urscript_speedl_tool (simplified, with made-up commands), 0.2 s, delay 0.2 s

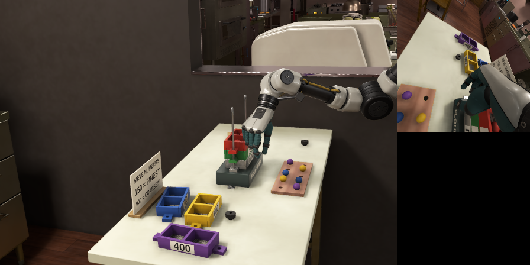R 171 492 1304, 0 100 0, -64 0 -77, 14, tips 15 27 124, 15 67 125, 7 43 74, -10 41 66, -21 39 60. Base. Camera 1375, -1 31 95, 100 5 0

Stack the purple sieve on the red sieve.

speedl(in_tool([0.002, -0.002, -0.002, -0.02, -0.01, 0.00]), a=5)
rq_move(218)
set_thumb([0.000, 0.000, 0.000])
set_index([0.000, 0.000, 0.000])
set_middle([0.000, 0.000, 0.000])
set_ring([0.000, 0.000, 0.000])
set_little([0.000, 0.000, 0.000])
set_base([0.102, 0.064, 0.17])
